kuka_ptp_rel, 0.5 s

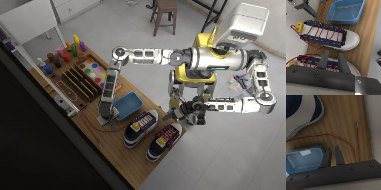R joints 48 94 -60 85 94 -78 -45, 331 -581 867, 0 0 -100, 60 -80 0, 13. L joints 99 -10 -108 95 69 -31 -20, 317 -264 918, 10 -69 -72, -58 55 -60, 28. Torso joints 371. Base. Camera 692 -449 1859, -49 5 -87, 2 100 5

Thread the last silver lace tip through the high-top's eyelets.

R: PTP_REL {A1 2.87, A2 -14.83, A3 2.86, A4 -19.93, A5 -13.80, A6 3.99, A7 -5.94}
